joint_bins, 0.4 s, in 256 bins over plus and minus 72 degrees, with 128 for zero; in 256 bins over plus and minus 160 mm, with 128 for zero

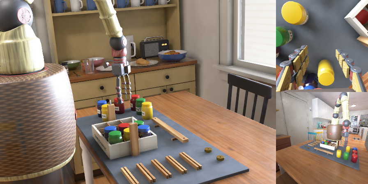R joints -43 33 43 80 -2 23 80, 438 380 138, 1 -1 -100, -56 -83 1, 66. Torso joints 405. Camera 224 -1235 608, 17 95 -26, 98 -20 -7

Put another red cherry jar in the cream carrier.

117 141 119 112 130 141 137 127 128
